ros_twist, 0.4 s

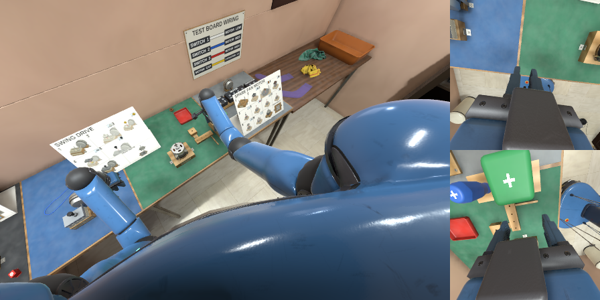R 652 -179 1017, 2 -6 -100, -96 -26 0, 70. L 461 355 1048, 20 5 -98, 21 -98 0, 22. Base. Camera 91 -25 1740, 45 -19 -87, -39 -92 0

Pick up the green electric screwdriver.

right_twist: {linear: {x: 0.032, y: -0.122, z: -0.023}, angular: {x: 0.00, y: 0.00, z: 0.00}}
right_gripper: {position: 0.070}
left_twist: {linear: {x: 0.000, y: 0.000, z: 0.000}, angular: {x: 0.00, y: 0.00, z: 0.00}}
left_gripper: {position: 0.022}
cmd_vel: {linear: {x: 0.000, y: 0.000}, angular: {z: 0.000}}
